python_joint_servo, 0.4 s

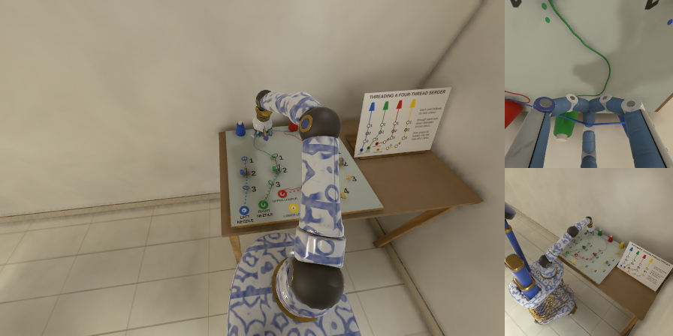R joints 15 53 33 68 -36 50 -40, 720 19 835, 31 -1 -95, 45 88 14, 0, tips 0 -7 133, 6 4 134, -7 4 133. Torso joints 438. Base. Head -6 51. Camera 16 142 1456, 62 -7 -78, -11 -99 0
arm.servo_j([0.268, 0.931, 0.570, 1.185, -0.624, 0.867, -0.700])
arm.gripper.move(0.000)
arm.move_thumb(0.000, -0.007, 0.133)
arm.move_index(0.006, 0.004, 0.134)
arm.move_middle(-0.007, 0.004, 0.133)
torso.move(0.438)
base.move(0.000, 0.000, 0.000)
head.move(-0.113, 0.897)

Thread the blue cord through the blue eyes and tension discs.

arm.servo_j([0.336, 0.898, 0.583, 1.254, -0.632, 0.831, -0.784])
arm.move_thumb(0.000, -0.003, 0.131)
arm.move_index(0.000, 0.000, 0.130)
arm.move_middle(-0.003, 0.002, 0.130)
head.move(-0.111, 0.897)
